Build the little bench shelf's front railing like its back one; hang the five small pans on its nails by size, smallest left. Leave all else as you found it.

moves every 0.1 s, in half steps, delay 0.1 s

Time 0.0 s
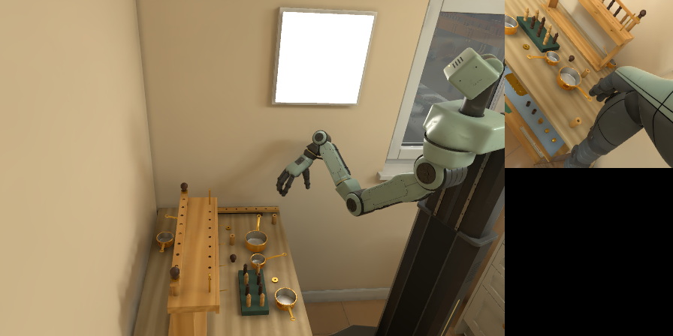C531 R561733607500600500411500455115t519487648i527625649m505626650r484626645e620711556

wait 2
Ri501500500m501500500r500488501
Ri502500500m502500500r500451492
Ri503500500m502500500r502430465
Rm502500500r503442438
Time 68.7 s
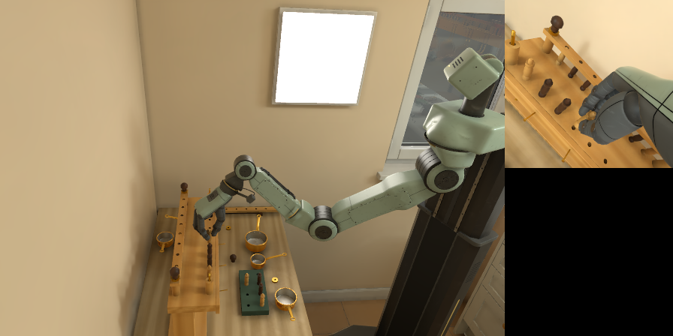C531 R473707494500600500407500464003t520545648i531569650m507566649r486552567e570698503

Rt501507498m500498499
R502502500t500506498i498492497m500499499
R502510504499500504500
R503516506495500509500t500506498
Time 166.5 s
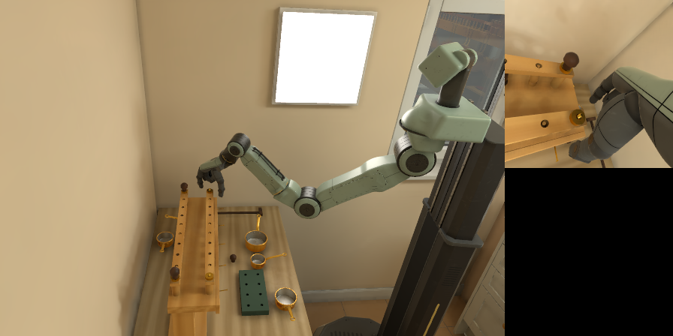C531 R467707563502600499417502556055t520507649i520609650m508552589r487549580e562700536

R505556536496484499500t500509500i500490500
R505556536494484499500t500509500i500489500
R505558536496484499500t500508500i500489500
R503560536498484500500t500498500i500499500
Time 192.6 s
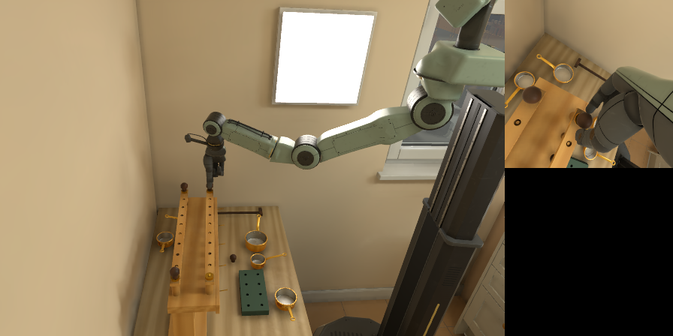C531 R467697558503590456495544590019t519530649i520583650m508552590r487548580e554646537

R494500497500426500500
R494500497500426500500
R494498497500426502500
R496500497500426502500
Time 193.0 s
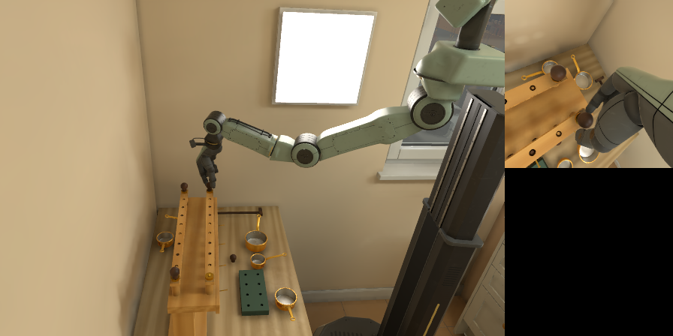C531 R466697557526590464447544573019t519530649i520583650m508552590r487548580e554645538

R496500497500426500500
R495500495500428500500
R497498492500428502500
R499500492500426500500
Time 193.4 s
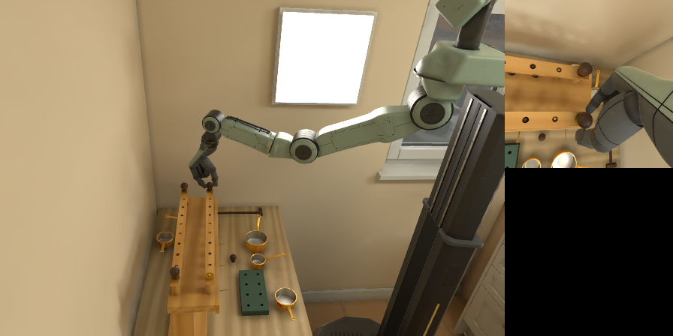C531 R466697557540590481419544539019t519530649i520583650m508552590r487548580e552642540

R499500492500426500500
R499498492500426500500
R501500494500426500500
R501500494500426502500
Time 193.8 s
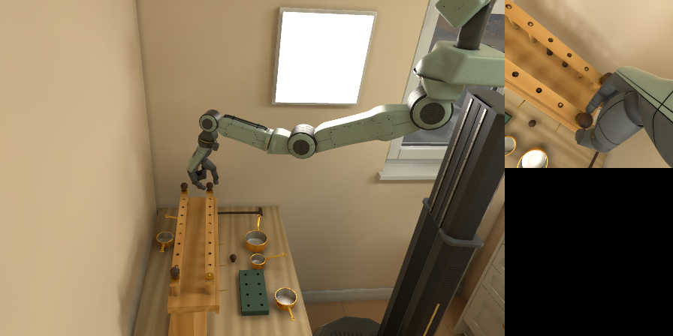C531 R465697557543590509412544483019t519530649i520583650m508552590r487548580e550637541

R503500494500428500500
R505498493500428500500
R505498493500426500500
R505502495500426500500
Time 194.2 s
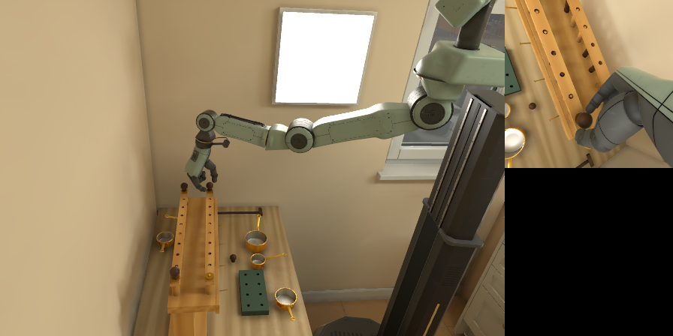C531 R465697556531590531435544438019t519530649i520583650m508552590r487548580e547632540

R506498497500426500500
R508500497500426498500
R508500497500424498500
R508498499500424500500
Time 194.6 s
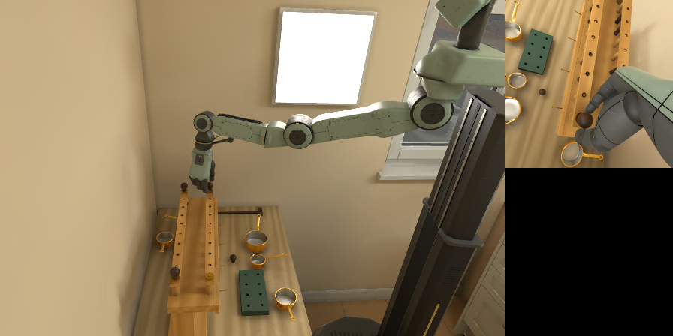C531 R466697556510590543479544413019t519530649i520583650m508552590r487548580e545627540

R508500499500424500500
R508500501500424500500
R510500501500424498500
R508500503502426498500
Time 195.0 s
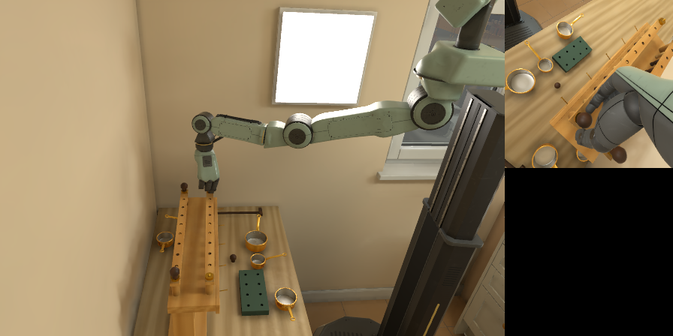C531 R466697555487590542525544414019t519530649i520583650m508552590r487548580e545628538

R507500505502426500500
R507500505500426500500i500498500
R506500503500438500500t500504500i501494500
R502500504502454500500t500505500i501493500
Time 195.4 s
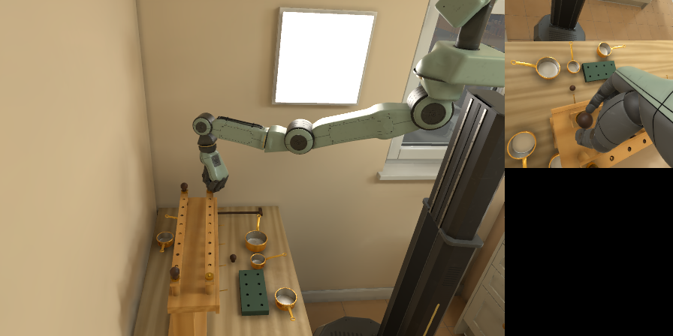C531 R467697556466590528568544442019t519530649i520583650m508552590r487548580e546632537

R502502502502472498500i501493500
Rt500504500i500498499
R498498500500498500500t500507498i501491497m500500499r500500499
Rt502520494i504478493m500500497r500500497
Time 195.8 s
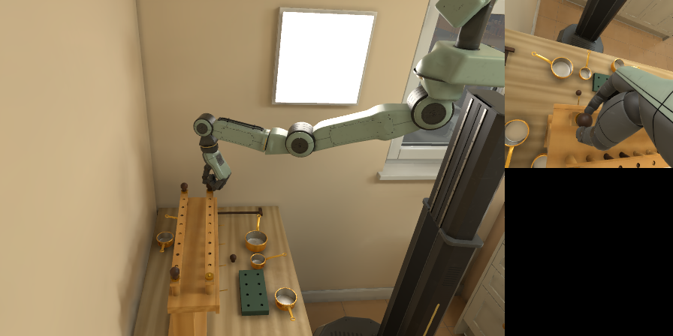C531 R467697556459590517583544465012t520533649i521578651m508552590r487548580e547634536

R500500500t503531489i506467487m500499496r500500496
Rt503532488i506465485m500500496r500500496
Rt503532488i506465485m500500496r500500497
Rm500500496r500500497
